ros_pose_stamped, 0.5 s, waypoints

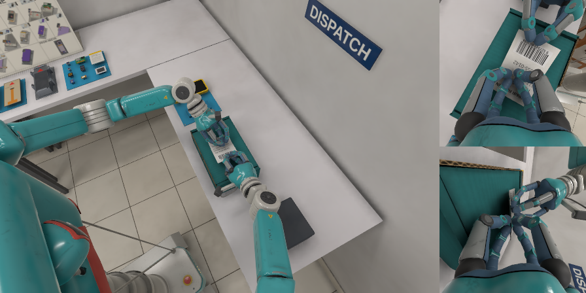R 554 81 104, 17 93 -31, 74 9 67, 8, tips 0 -13 121, 8 0 121, 0 9 121, -12 0 121. L 572 152 90, 17 -65 -74, -56 -68 47, 8, tips 0 11 124, 11 0 123, 0 -10 123, -11 0 124. Base. Camera 346 -222 792, 25 44 -86, 81 -58 -6
right_pose: {position: {x: 0.5535, y: 0.0810, z: 0.1038}, orientation: {x: -0.378, y: -0.716, z: -0.560, w: 0.174}}
right_gripper: {position: 0.0083}
right_thumb: {thumb_x: 0.0000, thumb_y: -0.0127, thumb_z: 0.1214}
right_index: {index_x: 0.0076, index_y: 0.0000, index_z: 0.1207}
right_middle: {middle_x: 0.0000, middle_y: 0.0090, middle_z: 0.1209}
right_ring: {ring_x: -0.0124, ring_y: 0.0000, ring_z: 0.1213}
left_pose: {position: {x: 0.5721, y: 0.1521, z: 0.0905}, orientation: {x: 0.899, y: -0.247, z: 0.179, w: 0.313}}
left_gripper: {position: 0.0081}
left_thumb: {thumb_x: 0.0000, thumb_y: 0.0113, thumb_z: 0.1236}
left_index: {index_x: 0.0108, index_y: 0.0000, index_z: 0.1229}
left_middle: {middle_x: 0.0000, middle_y: -0.0102, middle_z: 0.1233}
left_ring: {ring_x: -0.0109, ring_y: 0.0000, ring_z: 0.1236}
base: {forward: 0.0000, left: 0.0000, turn_left: 0.000}

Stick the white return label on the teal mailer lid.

right_pose: {position: {x: 0.5540, y: 0.0751, z: 0.1033}, orientation: {x: -0.379, y: -0.716, z: -0.560, w: 0.173}}
right_gripper: {position: 0.0117}
right_thumb: {thumb_x: 0.0000, thumb_y: -0.0139, thumb_z: 0.1225}
right_index: {index_x: 0.0101, index_y: 0.0000, index_z: 0.1222}
right_middle: {middle_x: 0.0000, middle_y: 0.0108, middle_z: 0.1216}
right_ring: {ring_x: -0.0145, ring_y: 0.0000, ring_z: 0.1219}
left_pose: {position: {x: 0.5724, y: 0.1534, z: 0.0859}, orientation: {x: 0.900, y: -0.246, z: 0.178, w: 0.311}}
left_gripper: {position: 0.0139}
left_thumb: {thumb_x: 0.0000, thumb_y: 0.0111, thumb_z: 0.1235}
left_index: {index_x: 0.0107, index_y: 0.0000, index_z: 0.1237}
left_middle: {middle_x: 0.0000, middle_y: -0.0154, middle_z: 0.1257}
left_ring: {ring_x: -0.0171, ring_y: 0.0000, ring_z: 0.1259}
